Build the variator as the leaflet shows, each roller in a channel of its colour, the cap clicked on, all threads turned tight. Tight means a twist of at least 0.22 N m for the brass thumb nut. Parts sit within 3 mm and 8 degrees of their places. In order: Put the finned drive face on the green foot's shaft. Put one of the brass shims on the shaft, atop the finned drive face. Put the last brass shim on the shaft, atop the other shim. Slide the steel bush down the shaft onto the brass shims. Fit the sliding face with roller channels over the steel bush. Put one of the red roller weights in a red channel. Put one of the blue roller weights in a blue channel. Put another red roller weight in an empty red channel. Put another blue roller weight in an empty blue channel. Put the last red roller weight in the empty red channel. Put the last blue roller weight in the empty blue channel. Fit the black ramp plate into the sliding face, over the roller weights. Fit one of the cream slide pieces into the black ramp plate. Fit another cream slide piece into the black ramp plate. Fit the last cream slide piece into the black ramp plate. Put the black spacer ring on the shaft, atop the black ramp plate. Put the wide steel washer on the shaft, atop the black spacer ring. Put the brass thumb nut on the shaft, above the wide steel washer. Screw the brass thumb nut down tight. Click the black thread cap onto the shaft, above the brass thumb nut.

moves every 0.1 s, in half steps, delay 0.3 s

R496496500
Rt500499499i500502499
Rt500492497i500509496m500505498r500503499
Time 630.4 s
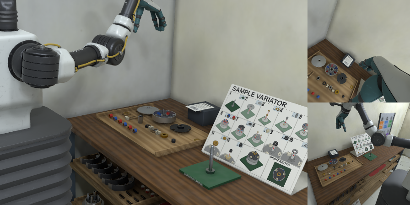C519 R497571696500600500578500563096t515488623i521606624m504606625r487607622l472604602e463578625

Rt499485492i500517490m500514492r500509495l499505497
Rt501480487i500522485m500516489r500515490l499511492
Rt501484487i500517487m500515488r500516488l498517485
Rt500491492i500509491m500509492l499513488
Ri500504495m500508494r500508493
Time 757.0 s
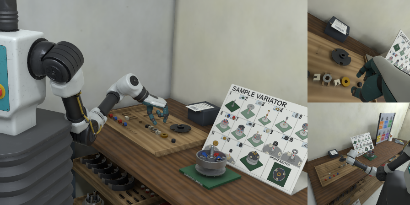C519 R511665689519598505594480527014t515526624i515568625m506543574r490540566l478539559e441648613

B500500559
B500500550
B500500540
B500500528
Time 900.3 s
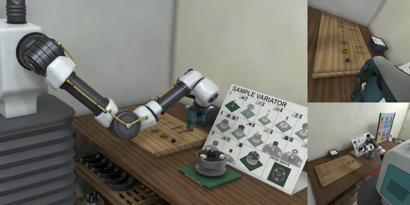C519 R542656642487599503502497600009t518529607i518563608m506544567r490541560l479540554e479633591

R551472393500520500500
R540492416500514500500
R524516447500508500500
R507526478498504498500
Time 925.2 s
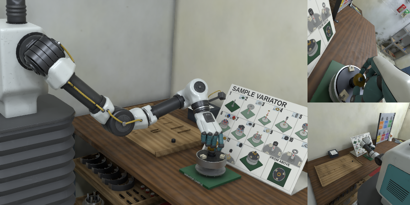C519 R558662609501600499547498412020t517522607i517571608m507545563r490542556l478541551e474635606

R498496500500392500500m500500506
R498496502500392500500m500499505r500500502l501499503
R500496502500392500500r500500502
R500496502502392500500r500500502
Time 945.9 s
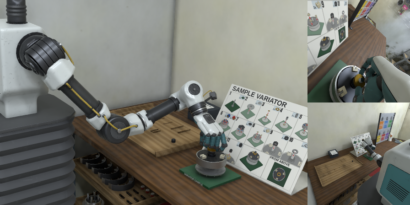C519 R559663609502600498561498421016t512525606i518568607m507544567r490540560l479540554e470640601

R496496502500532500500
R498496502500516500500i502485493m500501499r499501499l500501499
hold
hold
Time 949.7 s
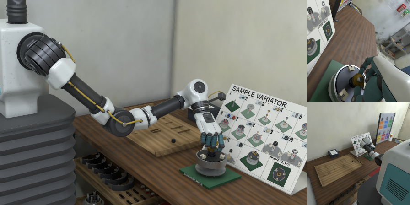C519 R558662609501600498542498409019t514524607i520570608m507545563r490541556l478541551e473636606

R500496498500420500500t504506499i497495500m500498511r500499510l501498509
R500496498500422498500i497495500l501498509
R498496498500426498500i499495500
R498496500500452498500t501499500i500499500
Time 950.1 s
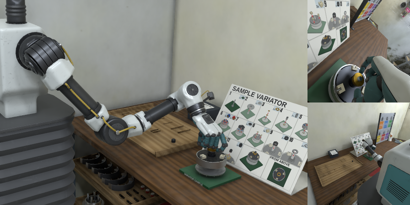C519 R558663608502600498573498432024t513520607i519573607m507545564r490541557l478541551e469641599

R498496502500478500500t500503498i501495498m499500500r500500499l500500499
Rt500509496i502489495m500500497r500500497l501500497
R498496504500504500500t501514495i503485493
R498496504502520498500m500500497r500500497l501501497
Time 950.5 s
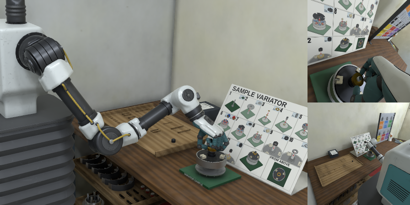C519 R558663608503600499594497467017t517524607i517569608m507543574r490540566l479539560e465645586

R498496504500538500500t502515495i503484493m500500497r500500497
R498496504500550500500m500500497l500500498
R498496506500554500500m500500497r500500497l500500498
R496496506500554500500m500500497l500500498
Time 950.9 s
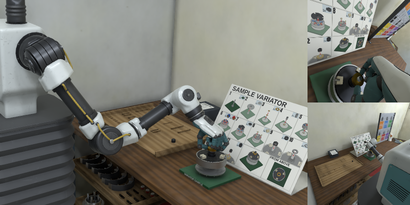C519 R558663608503600500592498461015t515526606i518568607m506543570r490540562l479540556e465645587

R496496504500554500500
R496496504498554500500t509515494m500500497r500501498l500501498
R496496506498552500500
R498496506498534498500
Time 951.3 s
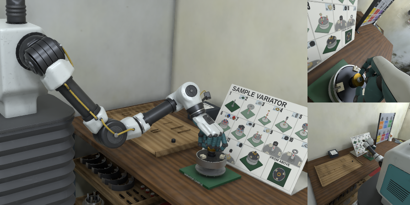C519 R558663608501600499571498429015t511526606i518568608m506543566r490540559l479540553e469642598

R499496508500516498500t511515494i502486494m500501499r499501499l500501499
hold
hold
Rt508511496i501489495r500501499
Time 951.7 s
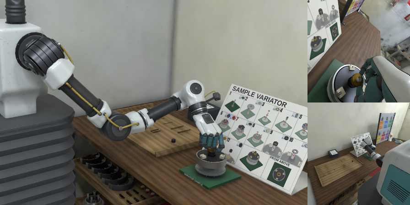C519 R558663608501600498553498415014t510526606i518567608m506544564r490541557l478541552e471638603

R502496506t503504499i500496499r501500500
Rt500499500i500501500
Rt500496501i500503500r500499501
Rt500494500i500504500
Rt503493500i499506499m500499505r499500503l500498504
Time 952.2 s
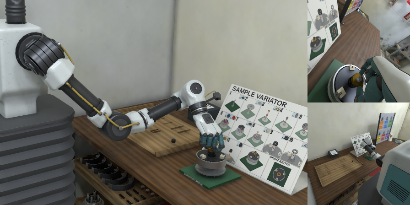C519 R558663608501600499553498415014t509527606i518568608m506544563r490542557l478542551e471638603

Rt505496499m500500506r500499504l500499503
Rt505499500m500500506l501499506
Ri499500500m500500506r500499505l501499504
Rt502500500l501499504
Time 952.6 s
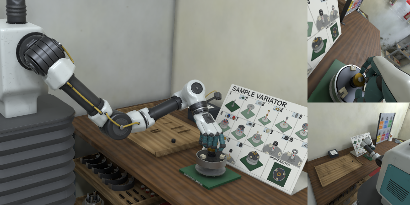C519 R558663609502600499552498415024t511520607i517574607m506544566r490541559l478540553e472638604

Rm500500503r500501503l500500502
Rt501500500r500500502l500500501
Rm500500501
Rr500500501
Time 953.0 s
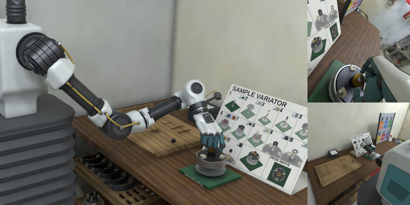C519 R558663609502600499552498415025t515519606i516575607m506544573r490540564l479539559e472638604

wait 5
R498496500
hold
hold
R496474504500498500500
R491454509500492500500
R484454531500474500500
R472472556500456500500t501504500i501495500
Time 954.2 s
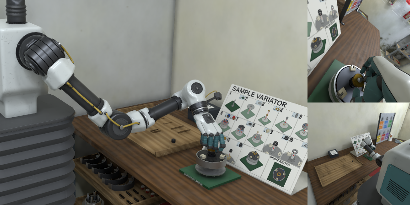C519 R558662609502600498552498415025t516519607i516575607m506544574r490540566l479539559e472638603

R465492576500440500500
R460504584500434500500
R460512584500432500500
R462514584500432498500t500501500
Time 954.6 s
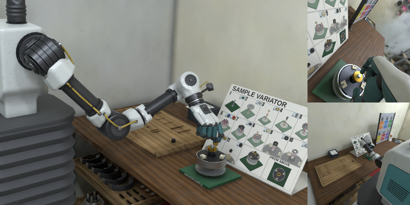C519 R555656616502600499569498427022t516521607i517572607m506544574r490540566l479539559e470639605

R462514584500430498500
R460514584500430500500t500498500i500498500
R460514584500430500500t500501499i500495499m500500498r500500498l500500499
R460514586502430500500i500499500m499500500r499500500l500500501
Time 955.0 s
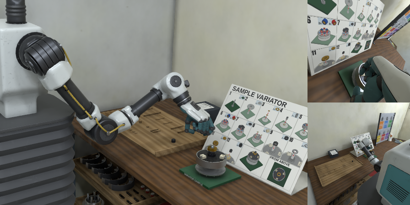C519 R547659635503600499596497472018t517524607i517570607m506544574r490540566l479539559e457646611

R462514586502430498500t500501500i500502501m500500501r500500501l500500501
R462512584502432498500r500500501
R462514584500432500500
R460516584500430500500
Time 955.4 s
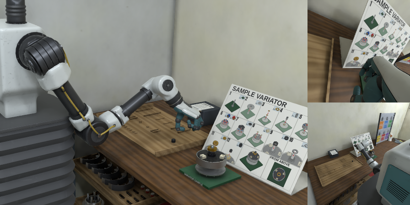C519 R540662649502600501599498513016t517525606i517567607m506544573r490540565l479539559e451648614

R463522582500432500500
R467528574502438500500
R476540553502458500500
R484544529502476500500
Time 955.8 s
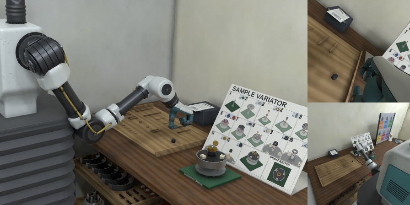C519 R533665666502600501582497557017t517524606i517570608m506544575r490540566l478539560e447648618

R491532509
R496512502
hold
hold
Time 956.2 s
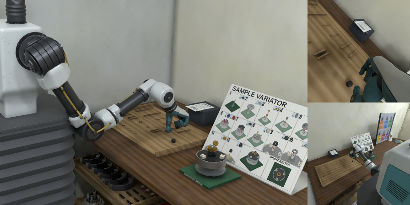C519 R529674675502600503564497576017t517524606i517570608m506544575r490540566l478539560e446647620

hold
R500516502
R502536502498498500500
R500548500
R498544500t500505500i500495500
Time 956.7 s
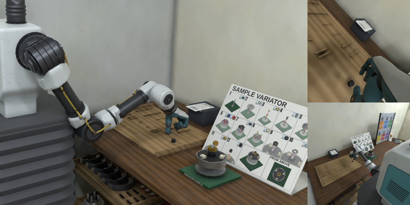C519 R529674675502600503564497576017t517524606i517570608m506544575r490540566l478539560e446648620

R498532502
R498516502t501504500i501495500
Ri501495500
R496498500t500501500i500495500
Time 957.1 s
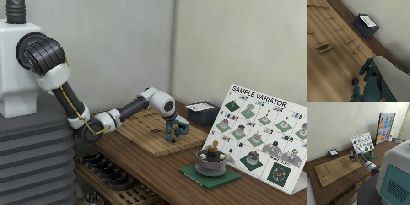C519 R529683675501600502564498577016t517525606i517569608m506544575r490540566l478539560e446648618

Rt500502500i500495500
Rt500503500i501495500
Rt500499500i500499499
Rt500502498i500497497m500500499r500500499l500500499
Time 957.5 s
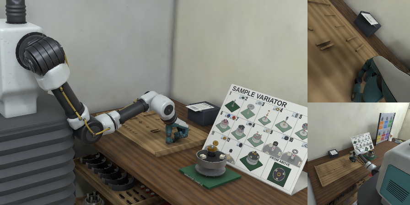C519 R529685675501600502564498577008t517530606i518561608m506544575r490540566l478539560e445649618

Rt501506497i501494496m500500497r500500497l501500497
Rt501508497i501493497
Rm500500497r500500497l501501497
Rt500507497i501492496m500500497r500500497l501500497
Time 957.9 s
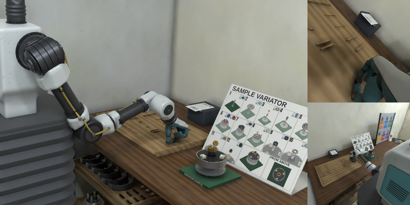C519 R529685675502600502564497577007t517530606i518560608m506544574r490540566l478539560e445649618

Rm500500497r500500497l500500498
Rm500500497r500500497l500500498
hold
Rm500500497r500501497l500501498
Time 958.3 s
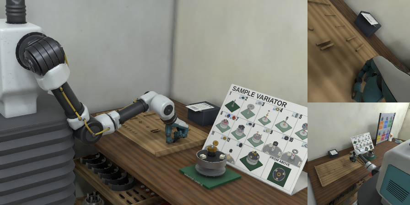C519 R529685675502600502564498577005t518532606i518560608m506544570r490540562l479540556e445649618

hold
R500484496m500500497l500501498
R503464490500502498500
R514442467500504498500i502491496m500501498r500501499
R526434434500506500500
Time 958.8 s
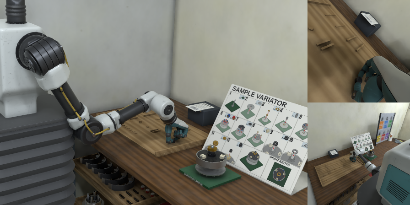C519 R529685675502600502564497577005t518532606i518560608m507544566r490541558l479541553e445649618

R540430406500510500500
R545434393500510500500r499501499l500501499
R547436389500510502500
R547436389500510502500
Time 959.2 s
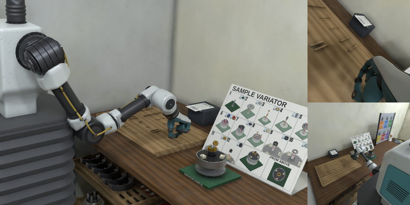C519 R532676669502600502566497575005t518532606i519560608m507545563r490541557l478541552e448649614

R547436389500512500500
R547436389500512500500
R547438389500512500500
R547436389500512500500
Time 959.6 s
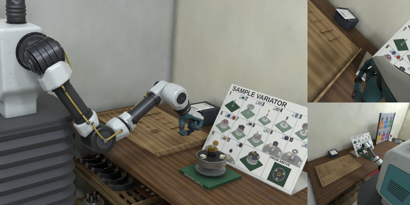C519 R543663644502600502571497570005t518532606i519560608m507545563r490542556l478542551e463647591

R545444393500510500500
R541456400500510500500
R531480424500508500500
R517512457
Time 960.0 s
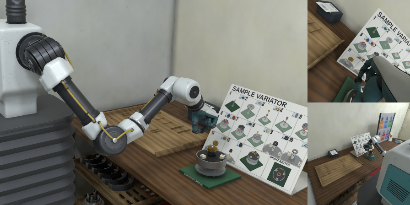C519 R552653625502600502576497564005t518532606i519560608m507545563r490542556l478542551e471640574

R505524484
R500516496
hold
hold
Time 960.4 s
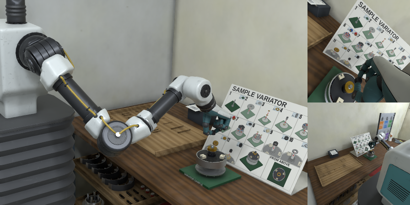C519 R559649610502600502580497561005t518532606i519560608m507545563r490542556l478542551e474632559

hold
R498512500
R496526500
R496532500
R496524500
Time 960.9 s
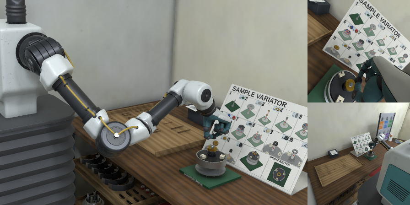C519 R560651609502600502580497561005t518532606i519560608m507545563r490542556l478542551e473633559

R498518500
R498516500
hold
R496504502
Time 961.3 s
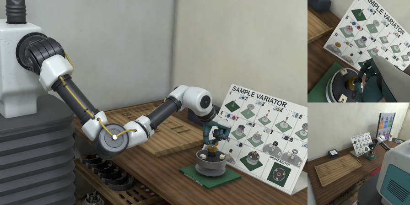C519 R560657609502600502579497561005t518532606i519560608m507545563r490542556l478542551e472635559

hold
hold
R498504502t502510495i502487493r500501500
R498510502t502514493i503485491
